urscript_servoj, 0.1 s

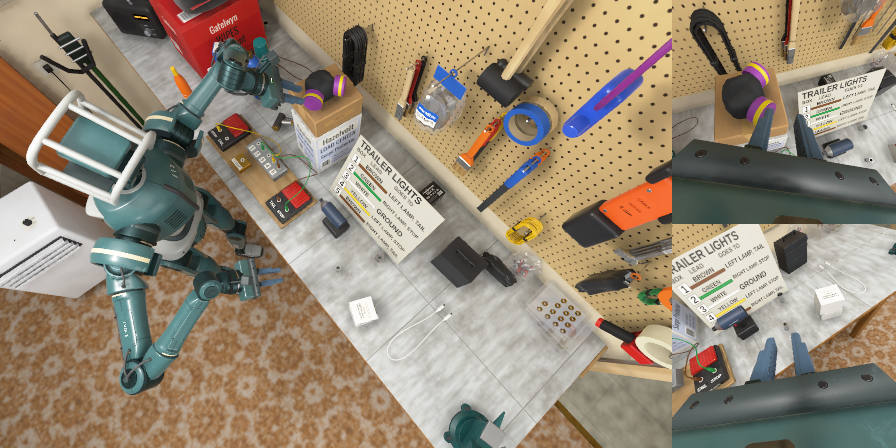R joints 75 67 -59 132 -119 64 45, 480 -183 275, 74 35 -57, 41 -91 -2, 22. L joints 122 53 -72 107 -111 114 56, 467 319 482, 68 36 -64, 36 -92 -14, 30. Torso joints 507. Base. Camera 682 -325 1274, -5 32 -95, 99 16 0
servoj([1.3105, 1.1649, -1.0331, 2.3059, -2.0683, 1.1131, 0.7770]) # right
rq_move(205) # right
servoj([2.1247, 0.9286, -1.2618, 1.8691, -1.9428, 1.9924, 0.9836]) # left
rq_move(186) # left
set_torso([0.507])
set_base([0.000, 0.000, 0.0000])

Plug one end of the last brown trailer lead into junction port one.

servoj([1.3088, 1.1645, -1.0342, 2.3061, -2.0712, 1.1122, 0.7778]) # right
servoj([2.2547, 1.0130, -1.4239, 1.8075, -1.9572, 1.9918, 0.9323]) # left
set_torso([0.508])
set_base([0.000, 0.000, 0.0003])
